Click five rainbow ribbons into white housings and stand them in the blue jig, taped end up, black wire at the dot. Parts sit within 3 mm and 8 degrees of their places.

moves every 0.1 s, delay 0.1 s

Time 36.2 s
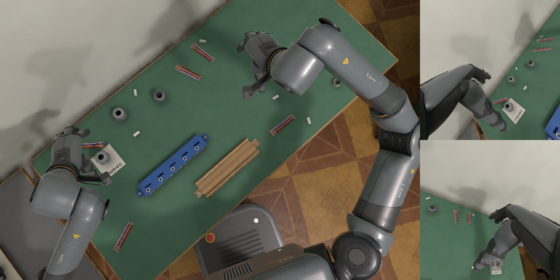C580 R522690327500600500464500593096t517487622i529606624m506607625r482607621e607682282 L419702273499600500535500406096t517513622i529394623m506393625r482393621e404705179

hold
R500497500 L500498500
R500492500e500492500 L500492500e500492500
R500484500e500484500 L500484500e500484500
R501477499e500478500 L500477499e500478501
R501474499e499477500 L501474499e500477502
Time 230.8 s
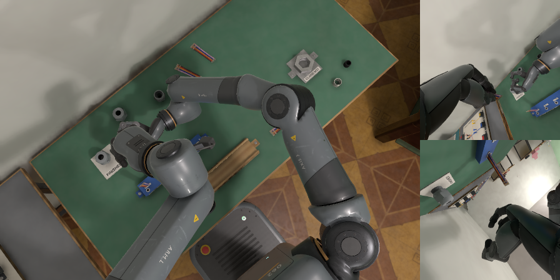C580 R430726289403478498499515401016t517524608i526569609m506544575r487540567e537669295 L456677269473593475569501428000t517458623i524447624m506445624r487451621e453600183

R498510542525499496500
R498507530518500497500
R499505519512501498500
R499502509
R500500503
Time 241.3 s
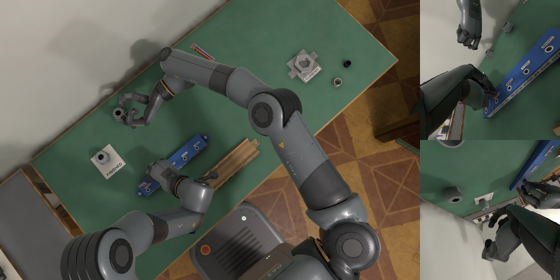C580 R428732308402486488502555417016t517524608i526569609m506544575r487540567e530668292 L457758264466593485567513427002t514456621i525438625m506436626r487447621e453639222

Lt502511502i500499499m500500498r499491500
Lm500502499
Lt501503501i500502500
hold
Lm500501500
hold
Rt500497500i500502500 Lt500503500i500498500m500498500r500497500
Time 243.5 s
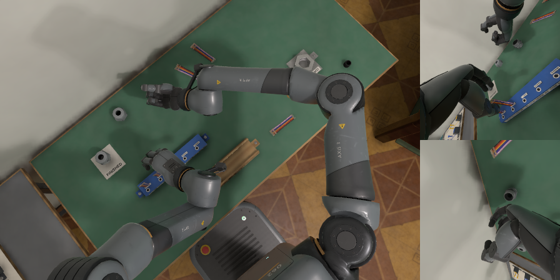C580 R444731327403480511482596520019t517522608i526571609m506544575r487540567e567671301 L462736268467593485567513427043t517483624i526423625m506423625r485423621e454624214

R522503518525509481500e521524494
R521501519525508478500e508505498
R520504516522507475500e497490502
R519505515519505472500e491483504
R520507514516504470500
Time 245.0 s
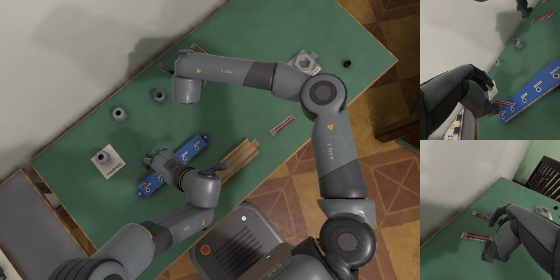C580 R479751348469594516566508575019t517522608i526571609m506544575r487540567e557671300 L462736268466593485567513427043t517483624i526423625m506423625r485423621e454624214

R512521504490495481500
R508518503493497487500
R504513501497498493500
R502507501
hold
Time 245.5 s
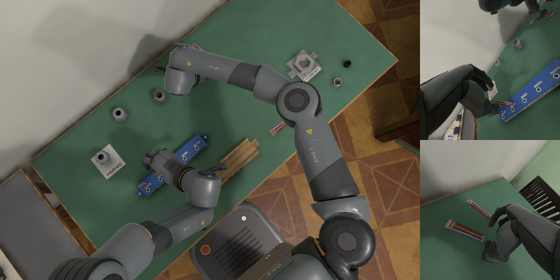C580 R486762349500600500560500580019t517522608i526571609m506544575r487540567e546676298 L462736268466593485567513427043t517483624i526423625m506423625r485423621e454624214

R500500500
hold
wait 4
R500503500
R500507500
R500511500
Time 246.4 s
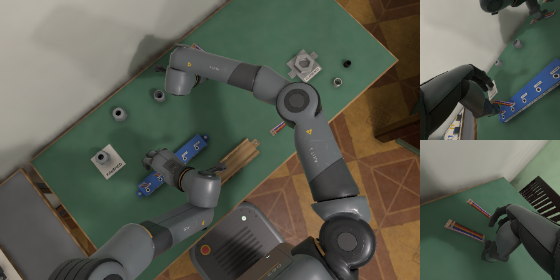C580 R486762349500600500560500580019t517522608i526571609m506544575r487540567e546677298 L462736268466593485567513427043t517483624i526423625m506423625r485423621e454624214

R500514501
R500514501
R500511500
R500507500
R500504500
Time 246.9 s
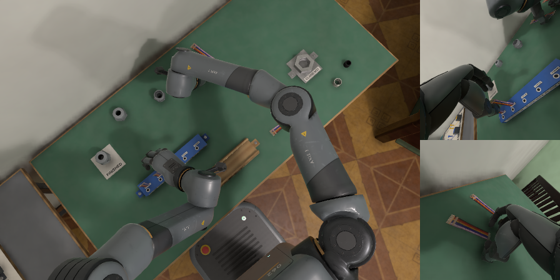C580 R486769350500600500560500580019t517522608i526571609m506544575r487540567e544681297 L462736268466593485567513427043t517483624i526423625m506423625r485423621e454624214

R500502500
hold
hold
Rt500505500i499495500
hold
hold
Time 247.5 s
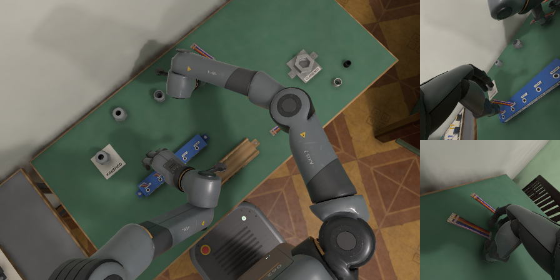C580 R486770350500600500560500580018t517522607i526570609m506544575r487540567e543681297 L462736268466593485567513427043t517483624i526423625m506423625r485423621e454624214

Ri499495500
Ri499495500
Rt500502500
Rt500503500i499495500
Rt500504500i499495500
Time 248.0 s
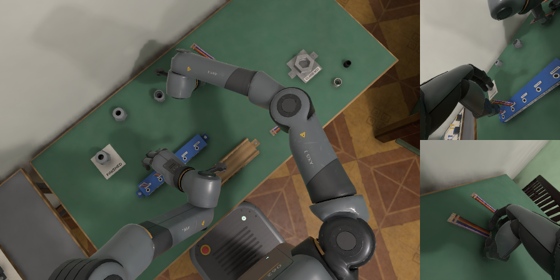C580 R486770349500600500560500580010t517527607i525562609m506544575r487540567e543681297 L462736268466593485567513427043t517483624i526423625m506423625r485423621e454624214

hold
Rt500503500i499495500
Rt500499500i500499500
Rt501502499i500497498m500500499r500500499
Rt501504498i500496497m500500497r500500497
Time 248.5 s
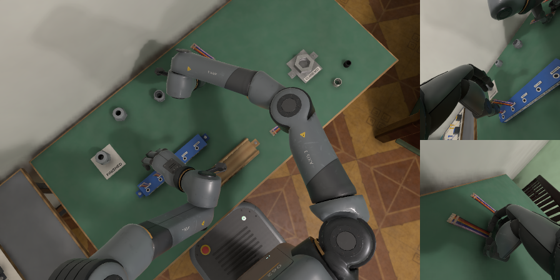C580 R486770350500600500561500580005t517529608i525558609m506544575r487540567e543681297 L462736268466593485567513427043t517483624i526423625m506423625r485423621e454624214

hold
Rt501505498i500494497m500500497r500500497
Rm500500497r500500497
Rm500500497r500500497
hold
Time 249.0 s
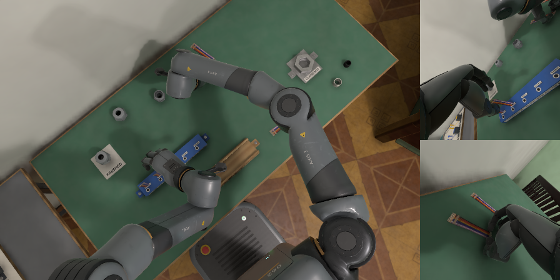C580 R486770350500600500560500580005t517530607i525558609m506544571r487541563e543681297 L462736268466593485567513427043t517483624i526423625m506423625r485423621e454624214

Rm500500497r500500497
L495499498
R500499500 L488497495
R500496500m500500497r500501498 L477494490
R500492500500501500500 L463491483e480485478
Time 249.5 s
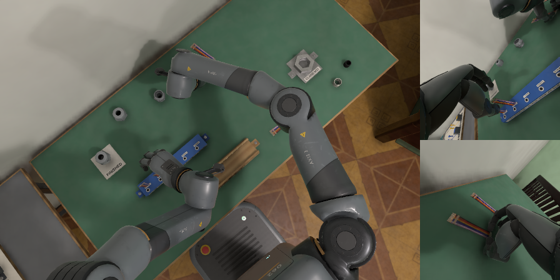C580 R486770349500600500560500580005t517530607i525558609m506544567r487541559e543681297 L460735267466593485567513427043t517483624i526423625m506423625r485423621e453623213

R499487498499503502500 L454489477e474484470
R498484496499507504500t501505498m500501498r500501499 L452488475e460494461
R496484493500514508500 L460490478e455506459
R494485490500521512500 L471493484e464510467
R493487487499526514500 L484496491e479508480
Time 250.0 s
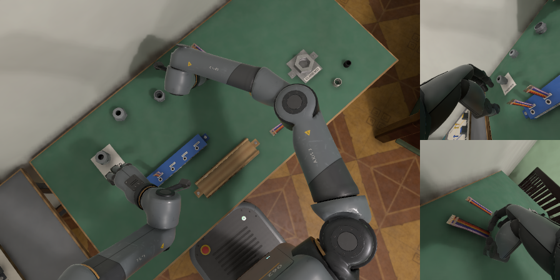C580 R485763348493600500569505572006t517529608i525558609m506545563r487542557e545678298 L438730256467593486567513427043t517483624i526423625m506423625r485423621e435619195

R494489486499530515500
R493490485498532514500 L500500500
R492490485498533513500
R491490484498534512500
R490490483498534511500
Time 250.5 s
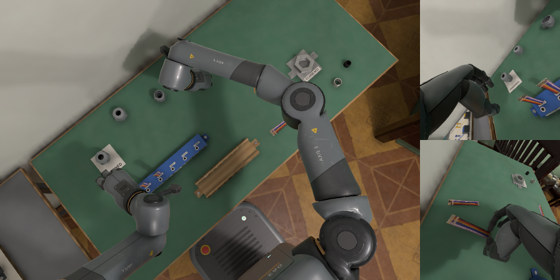C580 R480757341470595509593527525006t517529608i525558609m506545563r487542557e548678298 L434729254466593486567513427043t517483624i526423625m506423625r485423621e430622190

R490490484497534509500
R491490484497535508500
R491490485496535506500
R490490484496535505500
R489490484496535504500
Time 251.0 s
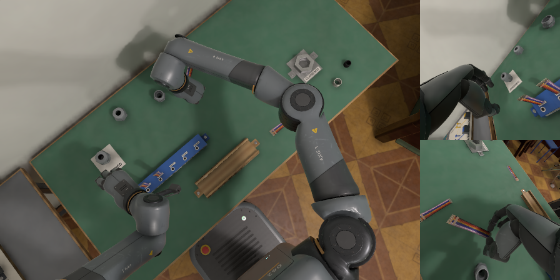C580 R475751333466591526583542463006t517529608i525558609m506545563r487542557e547680298 L434729254466593486567513427043t517483624i526423625m506423625r485423621e430622190

R490489484495535502500
R490489485494535501500
R489489486493536501500
R489490486493536499500
R489490485492535498500
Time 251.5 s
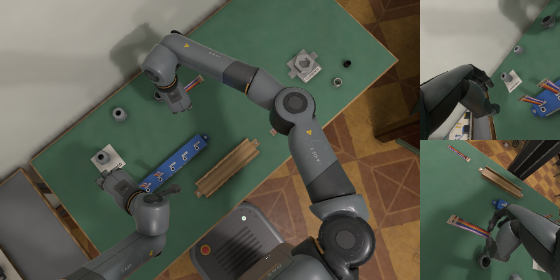C580 R470745324484593534539537416006t517529608i525558609m506545563r487542557e542682296 L433729254466593486567513427043t517483624i526423625m506423625r485423621e430622190

R489489485492534497500
R489489486491534496500
R488489487490534495500
R489490488489534494500
R488490488488533493500
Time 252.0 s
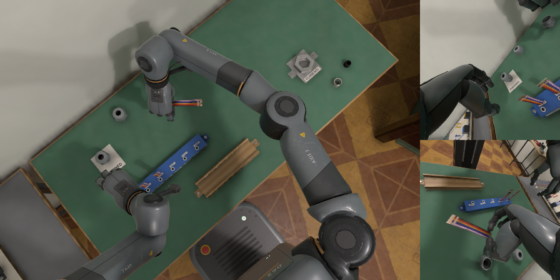C580 R464739316510597520481522404006t517529608i525558609m506545563r487542557e537683294 L433729254466593486567513427043t517483624i526423625m506423625r485423621e430622190

R488490488488532492500
R488490488487532491500
R489490488486532491500
R489491489485531490500
R490492490484530489500
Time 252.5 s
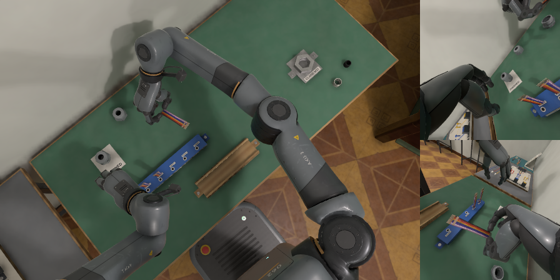C580 R458734308528595484430508429006t517529608i525558609m506545563r487542557e533685292 L433729254466593486567513427043t517483624i526423625m506423625r485423621e430622190

R489492490483529489500
R489492490482529489500
R490492490482527489500
R492494492484523490500
R493495494487518492500
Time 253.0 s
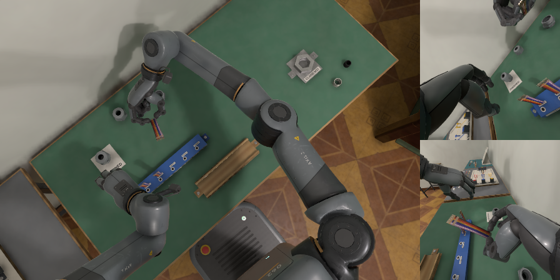C580 R453729301526576441405511472006t517529608i525558609m506545563r487542557e534689291 L433729254466593486567513427043t517483624i526423625m506423625r485423621e430622190

R495497496491512494500
R498497497495507497500
hold
R500500500
hold
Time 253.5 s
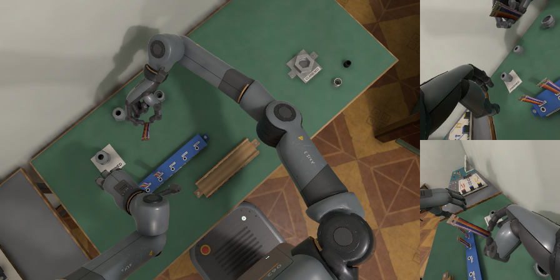C580 R450726299519564426402517490006t517529608i525558609m506545563r487542557e538692291 L433729254466593486567513427043t517483624i526423625m506423625r485423621e430622190

hold
hold
L502493502501500500500t500502500i500498500m500498500r500498500e495502495
L504485504502501501500e490505489
L507475506503503501500e487505483
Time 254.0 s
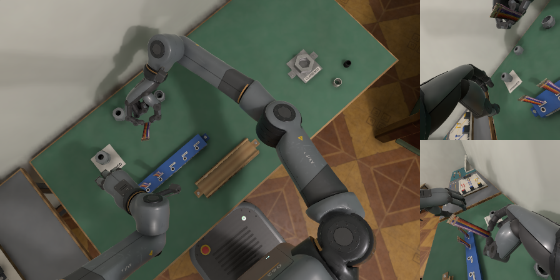C580 R450726299519564426402517489006t517529608i525558609m506545563r487542557e537692291 L434728254466593486567513427044t517483624i526423625m506423625r485423621e429622189

L510465510505505502500e492498482
L513457515507506503500e502489485
L518453518509507504500e508484488
L523454522511509506500e510485494
L527460525513511507500e511488502
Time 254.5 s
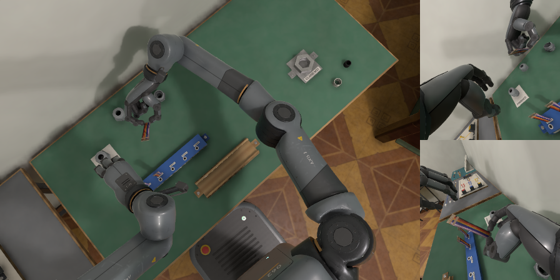C580 R450726299519564426402517489006t517529608i525558609m506545563r487542557e537692291 L440708261461592500559525423047t517485624i526422625m506422625r485422621e428619181

L530472528514513508500e512494513
L532485531515513509500e513500525
L532503531515513509500e513509537
L529517529514512508500e514517543
L520527524511509506500e512522541
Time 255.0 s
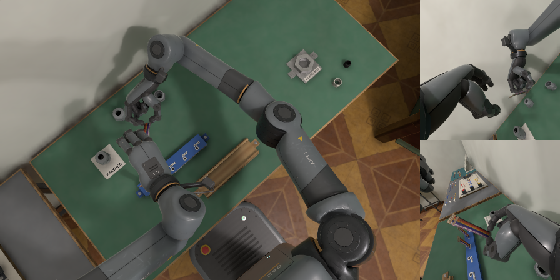C580 R450726299519564426402517489006t517529608i525558609m506545563r487542557e537692291 L455696278451581532535553423047t517485624i526421625m506421625r485421621e434617191

L510530519508507504500e508524534
L499528515504504502500e504521524
L492524513502502501500e501517515
L490519511
L490514509
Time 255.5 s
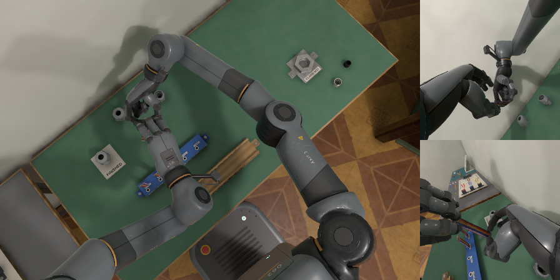C580 R450726299519564426402517489006t517529608i525558609m506545563r487542557e537692291 L459709289450572547523564427047t517485624i526421625m506421625r485421621e438628207

L493510507
L496506504
L498503501
L499501500
hold
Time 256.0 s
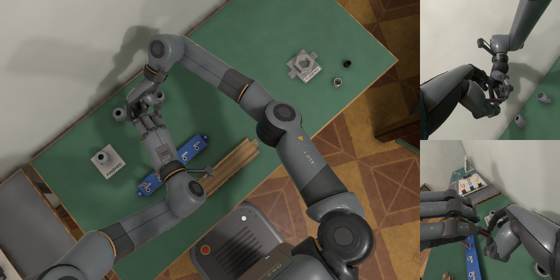C580 R450726299519564426402517489006t517529608i525558609m506545563r487542557e537692291 L456715292450572548523564427047t517485624i526421625m506421625r485421621e437632209

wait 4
L499501500t500494500i499506500m500506500r500505500
Ri500495498r500501499 L498503501500501500500t500488500i499511500m500511500r501511500
L497505503500502501500t500487500i499512500m500512500r501512500
L496507504500503501500t500495500i499506500m500505500r501507500e495509501
L495509504501503501500t501491498i500506499m500503499r501506500e491512500
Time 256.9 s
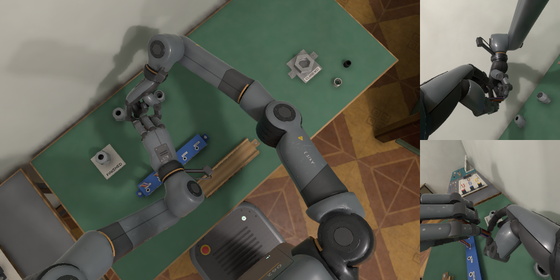C580 R450726299519564426402517489006t517530608i525558609m506545563r486543556e537692291 L455716293450572548521564427028t517475624i526431625m506431625r485431621e437633209

L495508504501503501500t500499500i500503500m500502500r500502500e490513499
L496506503500503501500t500497500i500504500m500505500r500503500e491511498
L498504502t500495499i500504499m500502500r500502500e493509498
L500502501t502479493i499512496m500506498e496506499
Lt500497499i500502499m500501499
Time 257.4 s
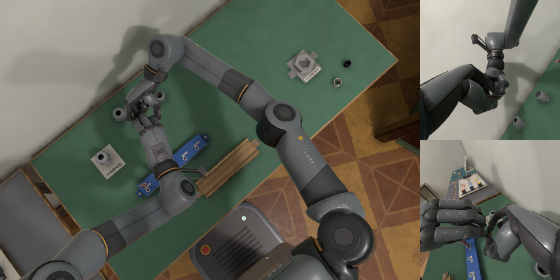C580 R450726299519564426402517489006t517530608i525558609m506545563r486543556e537692291 L453720295451571551517565426016t517469623i525437624m506436625r486436621e432639208

Lt501491497i500505499m500504499
Lt499511503i501494502m500499501
Lt499509503
hold
Lt500504501
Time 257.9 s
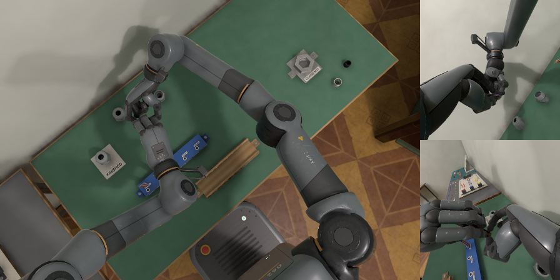C580 R450726299519564426402517489006t517530608i525558609m506545563r486543556e537692291 L453720295451571551517565426011t517466622i525439624m506438624r486437621e432639208

Lt500501500
hold
hold
Le496503498
L499500500500500498500
L498499500499500497500e491504493
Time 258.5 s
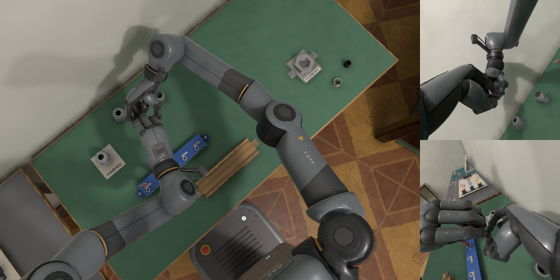C580 R450726299519564426402517489006t517530608i525558609m506545563r486543556e537692291 L453720295451571551517565426015t517469623i525437624m506438624r486437621e431640208

L498499500498501496500e489505491
hold
L499500500499500498500
L500499500
hold
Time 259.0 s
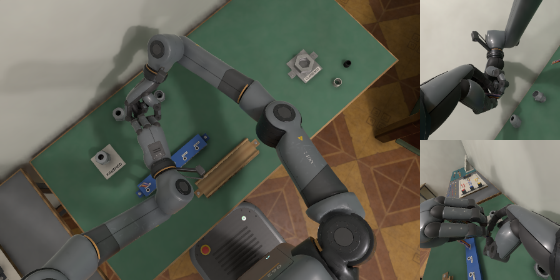C580 R450726299519564426402517489006t517530608i525558609m506545563r486543556e537692291 L452720295455575550520562424015t517469623i525437624m506438624r486437621e428642205

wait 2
Lt500495500i500504500m500504500r500505500
hold
Li500504500m500504500r500505500
Lt500496500i500504500m500504500r500505500
Lt500496500i500504500m500504500r500505500
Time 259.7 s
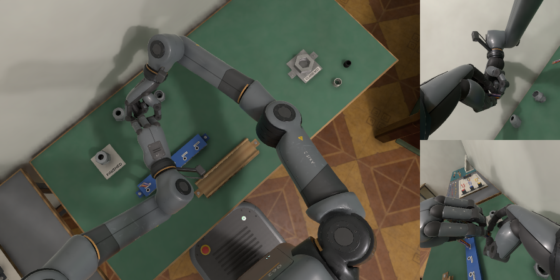C580 R450726299519564426402517489006t517530608i525558609m506545563r486543556e537692291 L452719295455575550520562424007t517465623i525441624m506441624r486442621e428641205

Lt500496500i500504500m500505500r500505500
Lt500496500i500505500m500505500r500504500
Lt500499500i500505500m500502500
Lt501487495i500506497m500502498r500503500
Lt504473488i499512494m500506496
